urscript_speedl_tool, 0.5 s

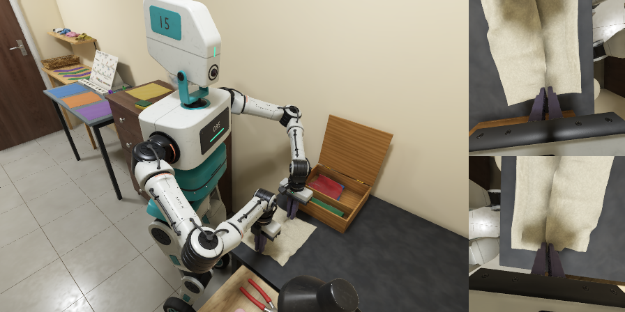R 95 870 624, -1 100 0, 74 1 -67, 7. L 243 870 789, 0 100 1, -74 0 67, 7. Base. Camera 883, 0 58 82, 100 0 0

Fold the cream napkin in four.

speedl(in_tool([0.001, 0.001, -0.002, 0.00, -0.01, 0.00]), a=5) # right
rq_move(247) # right
speedl(in_tool([-0.001, 0.001, -0.002, 0.01, 0.00, 0.00]), a=5) # left
rq_move(247) # left
set_base([0.000, 0.000, 0.000])
